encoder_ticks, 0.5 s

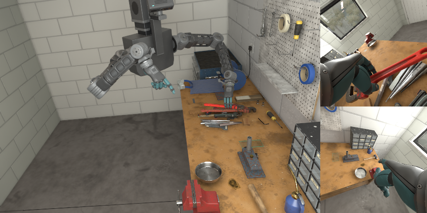R joints 65 58 -33 108 -103 102 -145, 508 -295 530, -21 11 -97, 97 13 -20, 0, tips 27 83 87, 27 143 97, 5 29 78, -8 23 81. L joints 42 80 -79 107 111 -21 -58, 432 324 149, 11 -7 -99, -56 82 -11, 27, tips 12 -25 124, 22 -66 125, 4 -68 125, -13 -70 122. Torso joints 693. Camera 1480 -920 1061, -74 47 -48, 58 80 -11
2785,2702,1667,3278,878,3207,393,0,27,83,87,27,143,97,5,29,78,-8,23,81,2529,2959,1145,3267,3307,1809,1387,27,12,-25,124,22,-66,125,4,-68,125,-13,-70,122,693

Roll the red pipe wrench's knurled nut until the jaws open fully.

2782,2558,1558,3188,982,3191,430,0,27,83,87,27,143,97,5,35,69,-8,27,70,2466,2972,1311,3304,3766,1723,1014,13,17,-69,104,21,-45,117,4,-55,120,-12,-61,120,692
